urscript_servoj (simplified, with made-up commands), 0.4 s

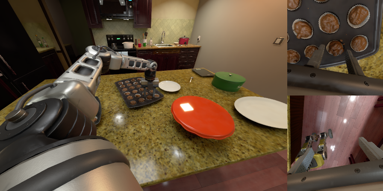R joints 10 136 15 98 140 -104 17, 299 -356 396, 0 0 -100, 0 -100 0, 110. L joints 106 59 -125 70 -75 73 56, 490 462 51, 0 0 -100, 77 -64 0, 50. Torso joints 465. Base. Head 49 35. Camera 97 66 440, 53 62 -58, 76 -65 0
right: servoj([0.1700, 2.3690, 0.2692, 1.7183, 2.4516, -1.8113, 0.3039])
right: rq_move(0)
left: servoj([1.8427, 1.0365, -2.1777, 1.2178, -1.3054, 1.2782, 0.9826])
left: rq_move(138)
set_torso([0.465])
set_base([0.000, 0.000, 0.0000])
set_head([0.8608, 0.6194])

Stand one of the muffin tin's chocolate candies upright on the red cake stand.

right: servoj([0.1681, 2.3702, 0.2702, 1.7174, 2.4522, -1.8109, 0.3040])
left: servoj([1.7981, 1.0287, -2.1767, 1.2056, -1.3043, 1.2367, 0.9782])
set_base([0.000, 0.000, 0.0001])
